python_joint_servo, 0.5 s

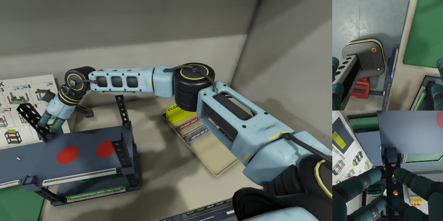R joints 90 11 -95 62 -67 42 64, 616 112 1098, 26 69 -68, -93 37 3, 14, tips 19 -15 131, 19 15 131, -19 7 128, -19 -7 128. L joints 100 101 -88 123 -81 100 14, 331 405 1105, -2 -8 -100, 99 -17 0, 112, tips 19 67 131, 19 -66 131, -19 -66 131, -19 66 131. Torso joints 782. Base. Head -32 44. Camera 123 -41 1486, 61 -38 -70, -53 -85 0
right.servo_j([1.572, 0.191, -1.650, 1.085, -1.177, 0.732, 1.119])
right.gripper.move(0.014)
right.move_thumb(0.019, -0.015, 0.131)
right.move_index(0.019, 0.015, 0.131)
right.move_middle(-0.019, 0.007, 0.128)
right.move_ring(-0.019, -0.007, 0.128)
left.servo_j([1.748, 1.764, -1.543, 2.154, -1.406, 1.739, 0.243])
left.gripper.move(0.112)
left.move_thumb(0.019, 0.067, 0.131)
left.move_index(0.019, -0.066, 0.131)
left.move_middle(-0.019, -0.066, 0.131)
left.move_ring(-0.019, 0.066, 0.131)
torso.move(0.782)
base.move(0.000, 0.000, 0.000)
head.move(-0.557, 0.770)

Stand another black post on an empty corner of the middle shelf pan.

right.servo_j([1.551, 0.190, -1.655, 1.082, -1.182, 0.714, 1.107])
right.move_middle(-0.019, -0.004, 0.121)
right.move_ring(-0.019, 0.004, 0.122)
left.move_middle(-0.019, -0.067, 0.131)
